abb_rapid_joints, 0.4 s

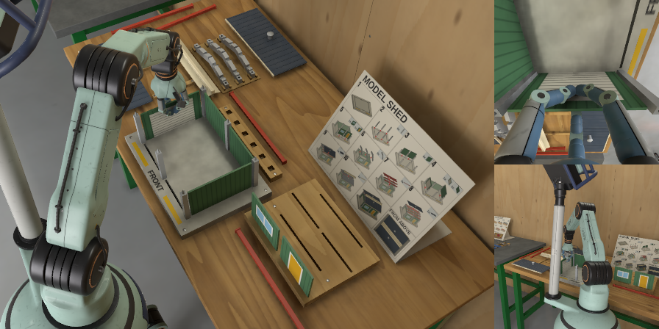R joints -47 35 87 -5 51 -100, 369 424 95, 0 5 -100, -86 50 2, 4, tips 0 -9 145, 7 2 146, -12 6 147. Torso joints 285. Base. Camera 60 -569 1218, 29 51 -81, 87 -49 0
MoveAbsJ [-47.5,35.4,87.1,-4.6,50.7,-99.8], vmax, fine, tool0;
g_MoveTo 4.0;
Set_thumb [0.0,-9.5,145.5];
Set_index [7.0,1.9,146.2];
Set_middle [-11.9,6.1,147.3];
Set_torso [284.8];
Set_base [0.0,0.0,0.0];

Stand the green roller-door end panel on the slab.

MoveAbsJ [-47.5,35.5,87.1,-4.6,50.6,-99.7], vmax, fine, tool0;
g_MoveTo 27.3;
Set_thumb [0.0,-19.7,145.9];
Set_index [18.5,9.8,146.1];
Set_middle [-20.6,11.5,146.2];
Set_base [0.0,0.2,0.0];
